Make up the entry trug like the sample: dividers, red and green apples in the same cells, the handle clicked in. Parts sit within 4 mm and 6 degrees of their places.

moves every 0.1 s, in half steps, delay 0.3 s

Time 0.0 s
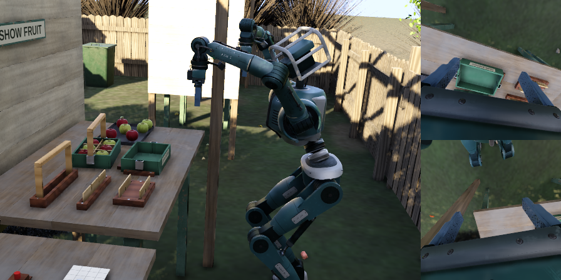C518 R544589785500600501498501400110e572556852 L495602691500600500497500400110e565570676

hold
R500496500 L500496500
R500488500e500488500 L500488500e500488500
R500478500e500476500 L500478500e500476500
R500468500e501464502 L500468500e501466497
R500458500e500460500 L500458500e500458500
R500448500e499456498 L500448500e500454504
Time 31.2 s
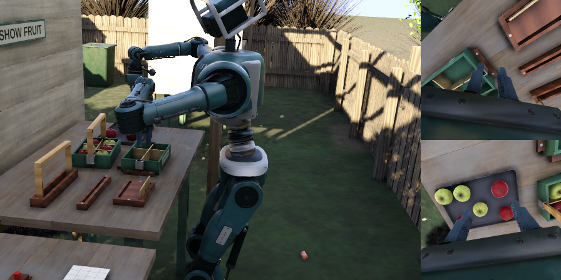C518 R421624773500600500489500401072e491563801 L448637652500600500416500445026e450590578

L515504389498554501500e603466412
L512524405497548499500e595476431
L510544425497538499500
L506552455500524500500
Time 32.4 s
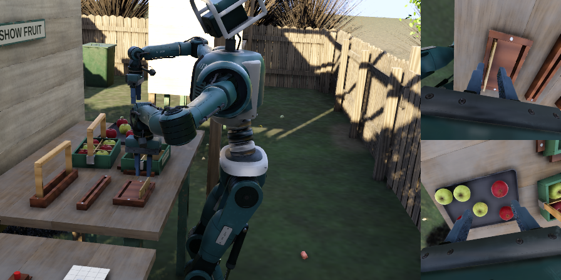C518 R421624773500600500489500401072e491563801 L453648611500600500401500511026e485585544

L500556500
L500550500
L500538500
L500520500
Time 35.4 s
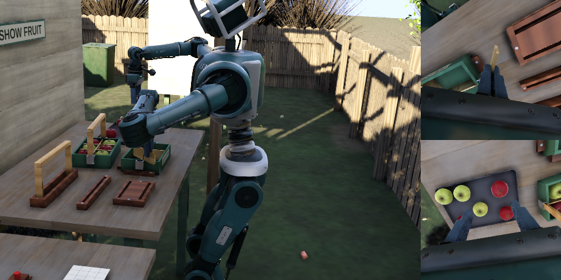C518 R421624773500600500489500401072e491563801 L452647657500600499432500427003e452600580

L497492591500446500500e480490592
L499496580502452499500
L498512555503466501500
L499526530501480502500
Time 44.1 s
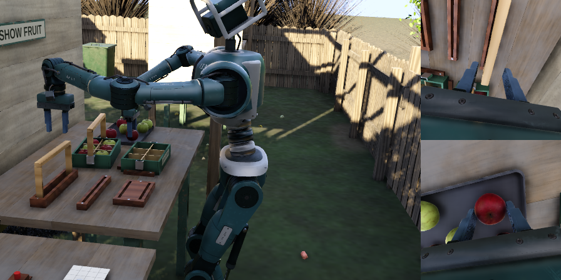C518 R417662766500600500489500401055e477572795 L377619629500600500401500511046e442575592

R507440469
R515454440
R524474413
R527484399
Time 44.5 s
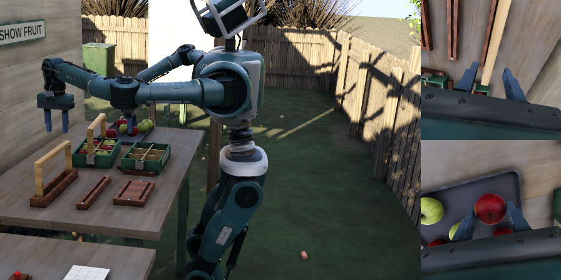C518 R417656765500600500489500401055e479570796 L377619629500600500401500511046e442575592

R529484398500500500500
R529486398
R528486397
R526486397
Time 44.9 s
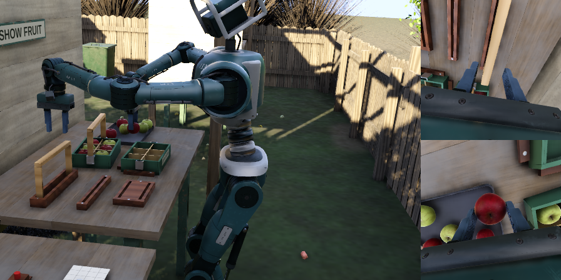C518 R422649749500600500489500401055e476568795 L377619629500600500401500511046e442575592

R527484399e445486448
R529484398e446480444
R529484398
R527488404
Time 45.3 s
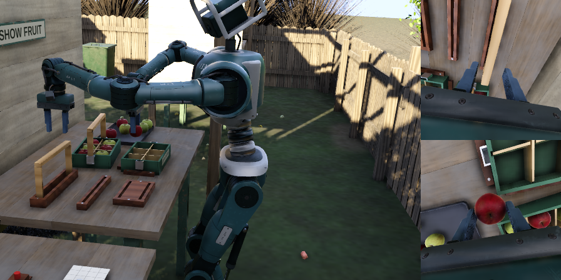C518 R428646727500600500489500401055e466566787 L377619629500600500401500511046e442575592

R523492416
R515510445
R508526471
R505522490
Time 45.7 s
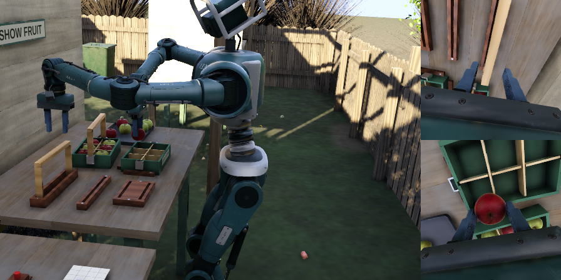C518 R434643706500600500489500401055e455563774 L377620629500600500401500511046e442575592

R501508497
hold
hold
R499512496
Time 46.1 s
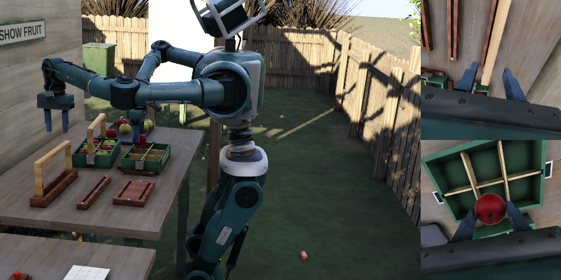C518 R437646698501600500489500401055e450565768 L377619629500600500401500511046e442575592

R497526493
R498538494
R499542496
R500538500
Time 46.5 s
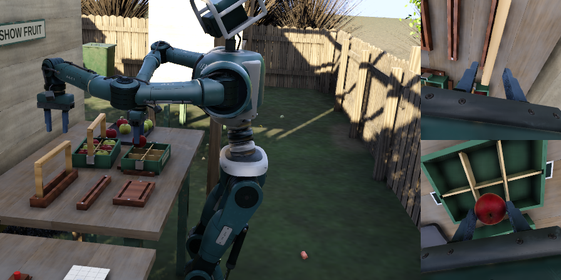C518 R437648697501600500489500401055e450566767 L377619629500600500401500511046e442575592

R500528500
R500514500
hold
hold
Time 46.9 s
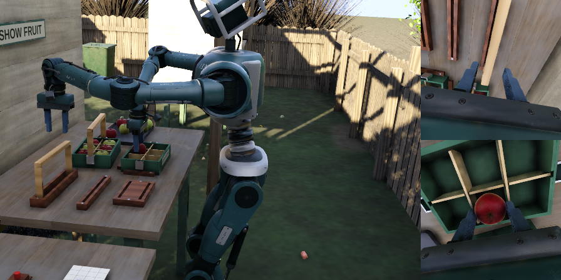C518 R436656697501600500489500401055e448570765 L377619629500600500401500511046e442575592

hold
R500498500500500500510
R500500500500500500505
R500500500
hold
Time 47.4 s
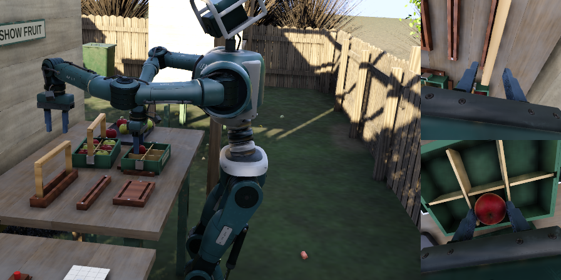C518 R436657697501600500489500401055e448571765 L377619629500600500401500511046e442575592

hold
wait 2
R500480500500500500512e501482497
R498460505 Le499492498
R492454529500504500500
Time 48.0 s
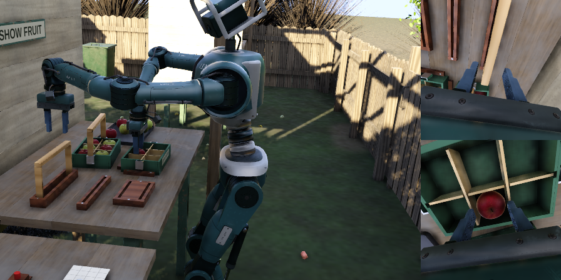C518 R436657697501600500489500401060e448571765 L377619629500600500401500511046e442575592

R483460556500508500500
R474476583500510500500
R469486596500510500500
R467492603502512499500
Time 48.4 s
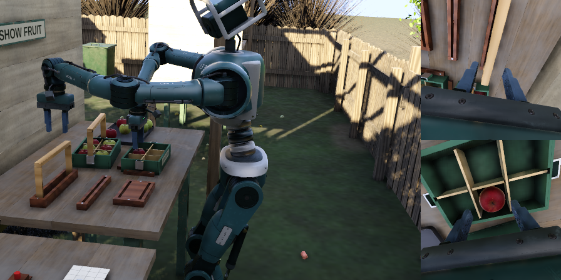C518 R436652698500600500489500401072e450566767 L377619629500600500401500511046e442574592

R469492602502512499500
R469492602500512500500
R467494603500512500500
R469494602500512500500e546500536
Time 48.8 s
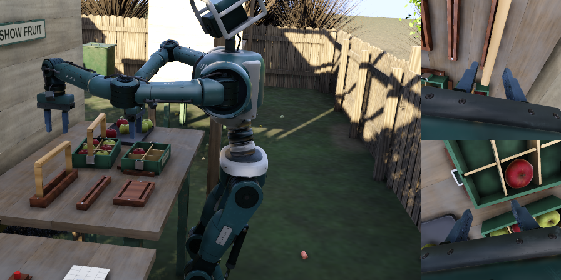C518 R429647718500600500480500402072e461565782 L377620629500600500401500511046e442574592

R468492600500512500500
R466492601500512500500
R467494603502512499500
R469492602503512501500
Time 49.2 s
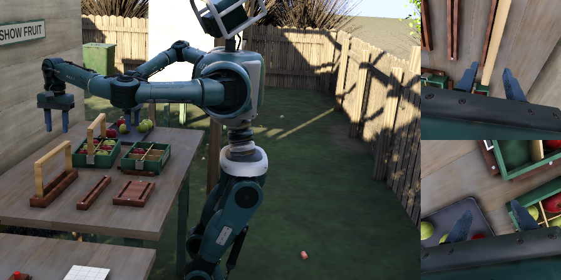C518 R423645740501600500472500404072e472566792 L377619629500600500401500511046e442574592

R469492602501512502500
R469492602500512500500
R469494602502512499500e503498501
R470494593502510499500
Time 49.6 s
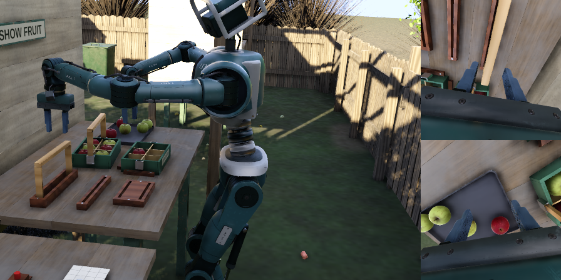C518 R416644759501600500464500407072e479567796 L377619629500600500401500511046e442574592

R472498582501508502500
R481514557501506502500
R490526530
R496522512502502499500
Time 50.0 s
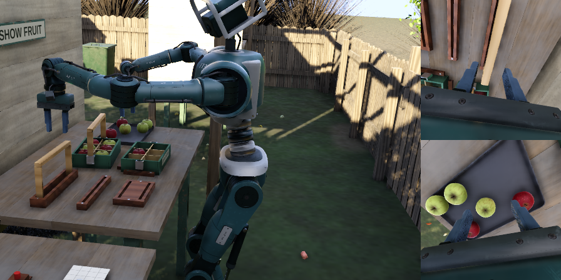C518 R409642783501600500456500410072e480567797 L377619629500600500401500511046e442574592

R499508503
hold
hold
R496520495
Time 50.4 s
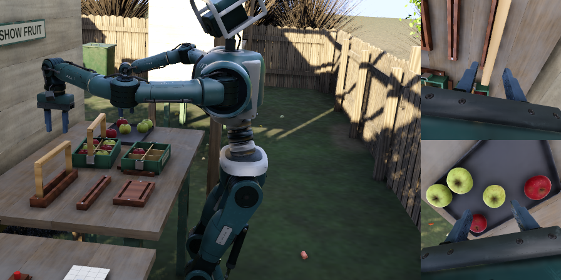C518 R406645791500600500453500412072e478570796 L377620629500600500401500511046e442574592

R492540490
R492556490
R496562495
R499556498
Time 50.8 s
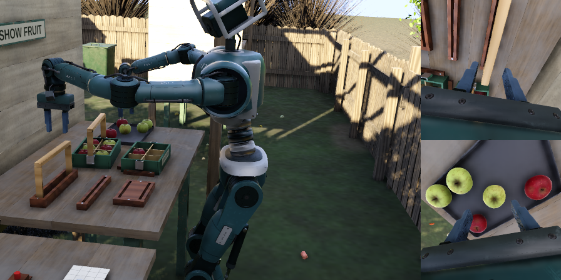C518 R406647790500600500453500412072e478570796 L377619629500600500401500511046e442574592

R500540500
R500520500
hold
R500500500
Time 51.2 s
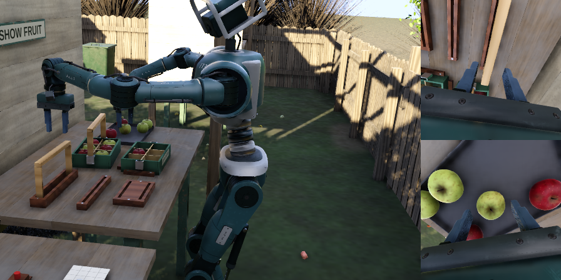C518 R405659789501600500453500412072e474575794 L377619629500600500401500511046e442574592

hold
R500500500500500500480
hold
hold
hold
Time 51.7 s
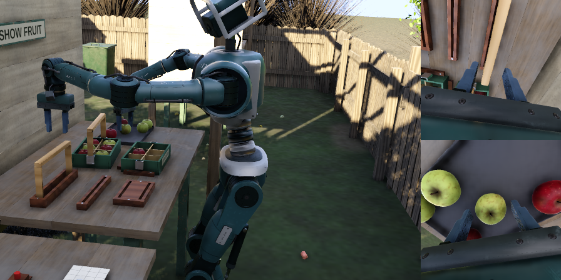C518 R405662789500600500453500412072e473576793 L377619629500600500401500511046e442574592

hold
hold
R500482500
R501462497
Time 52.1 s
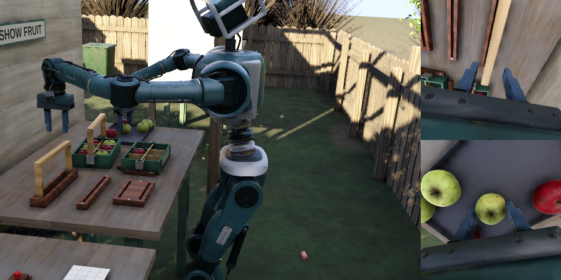C518 R405662789501600500453500412055e473576793 L377619629500600500401500511046e442574592

R505442490e514470509 Le499500498
R512434476
R526446447
R542466419
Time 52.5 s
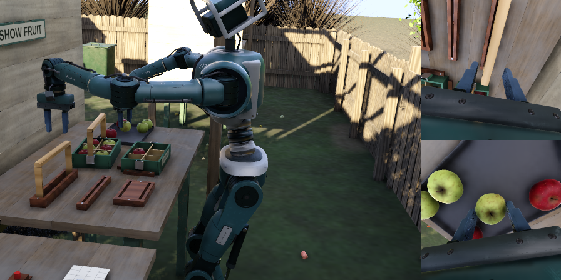C518 R405657789500600500453500412055e474574794 L377619629500600500401500511046e442574592

R548480404
R550484403
R550486403e508488503
R548486404e497488497
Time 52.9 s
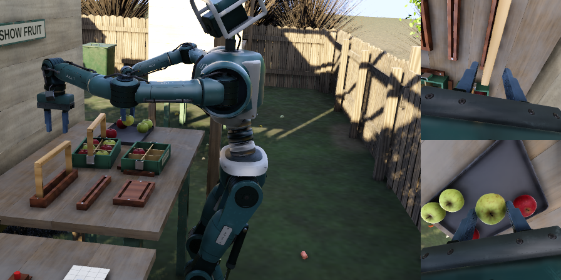C518 R412647776500600500453500412055e480569797 L377619629500600500401500511046e442574592

R549488401e486488491
R549490401
R548490404
R550490403
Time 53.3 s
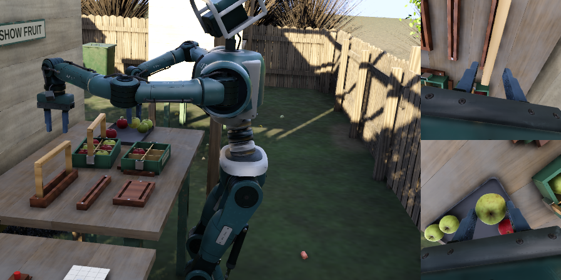C518 R422644755500600501453501412055e481567798 L377620629500600500401500511046e442574592

R549490401
R549492401e452482465
R549492401
R550492403
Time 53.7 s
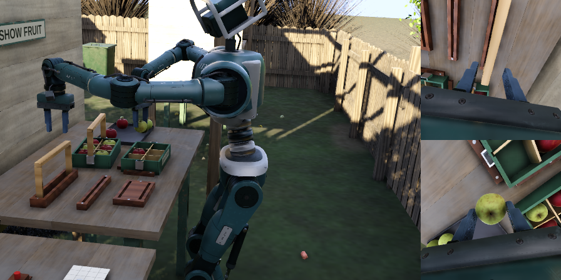C518 R433642735500600500453500412055e476565794 L377619629500600500401500511046e442574592

R550492403
R549494406
R545500412
R540508422e448498428
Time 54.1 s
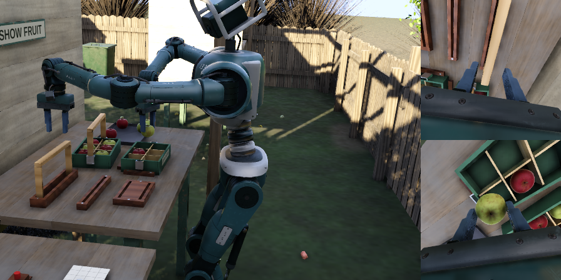C518 R444640714500600500453501412055e464562785 L377619629500600500401500511046e442574592

R525524449
R512534476
R503526492
hold
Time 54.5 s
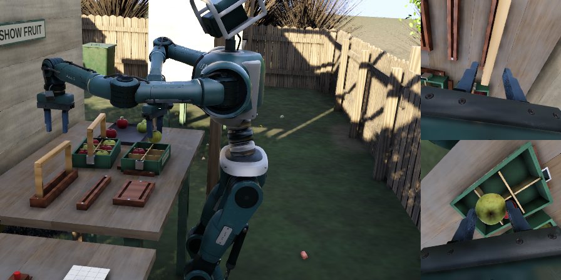C518 R453641697501600500453501412055e452561770 L377619629500600500401500511046e442574592

R500500500
hold
R498502501
R499514503
R499528503
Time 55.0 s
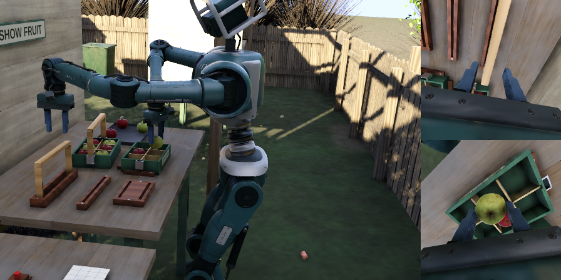C518 R454645695501600500453500412055e449564765 L377619629500600500401500511046e442574592

R501540502
R501544502
R500538500
R500528500
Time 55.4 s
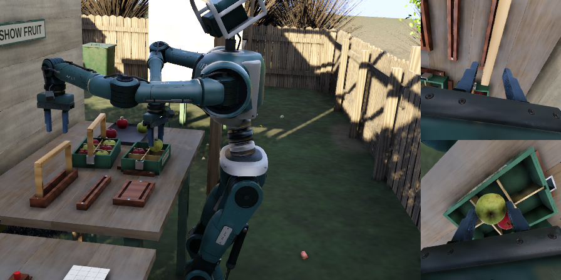C518 R454648695501600500453500412055e449566765 L377619629500600500401500511046e442574592

R500514500501500502500
hold
hold
hold
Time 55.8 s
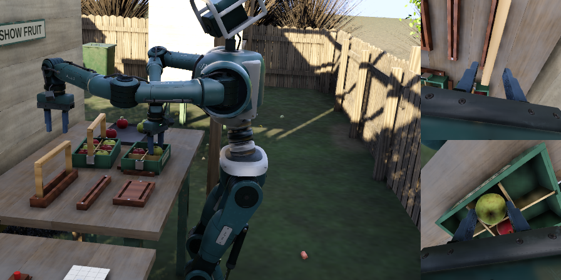C518 R454657695501600500453500412055e448571764 L377619629500600500401500511046e442574592

R500500500500500500505
hold
hold
hold
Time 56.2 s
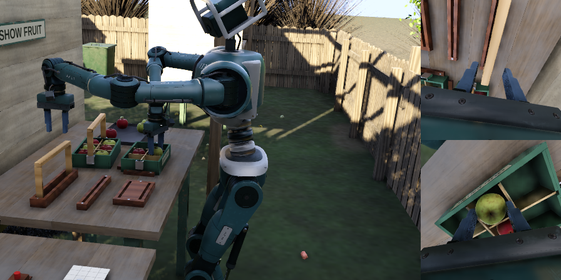C518 R454657695500600500453500412055e448571764 L377619629500600500401500511046e442574592

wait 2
R500478500500500500513
R495456504
R476452527e521462532
R456462552e536466553
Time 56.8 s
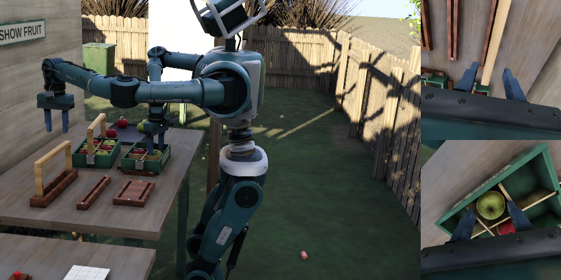C518 R454657695500600500453500412060e448571764 L377619629500600500401500511046e442574592

R438476572e546480568
R429486583e550492567
R426492587e549496560
R426494587e544496547
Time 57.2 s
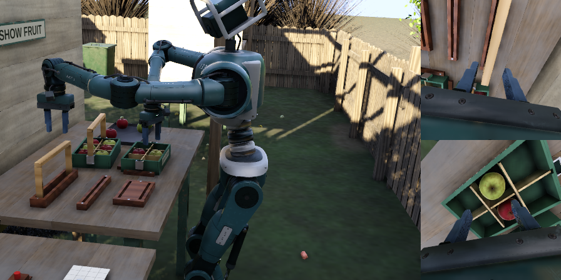C518 R449648700500600500453500412073e452565770 L377620629500600500401500511046e442574592

R426492585500500500500
R426492585
R426492585
R426492587
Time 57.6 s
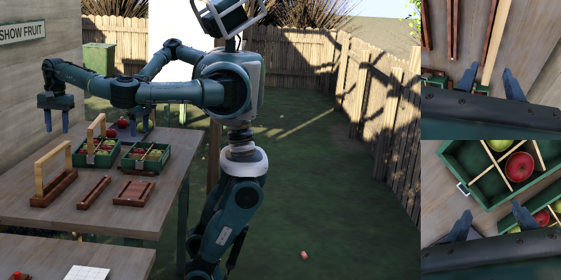C518 R432646721500600500453500412073e462564783 L377620629500600500401500511046e442574592

R426492587
R426492587
R426492585
R426492585e484498487
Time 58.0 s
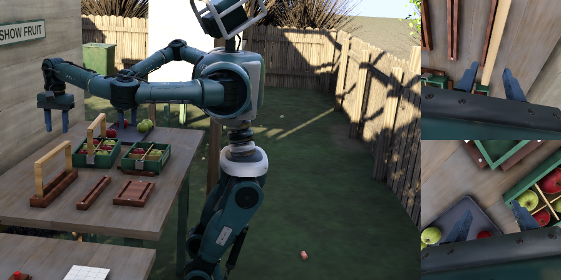C518 R416644739500600500453500412073e468565788 L377619629500600500401500511046e442574592

R430492579e478502483
R438496572e478506481
R459514550e482518486
R475528529e484516487
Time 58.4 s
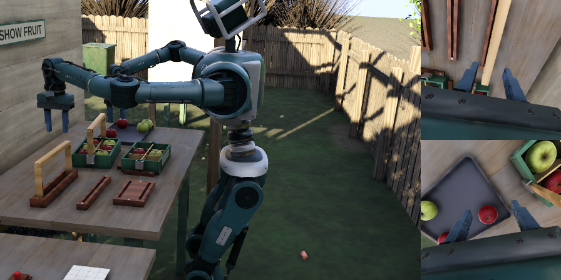C518 R400642757501600500453500412073e467566787 L377619629500600500401500511046e442574592

R489524511e491514493
Re497504497
hold
hold
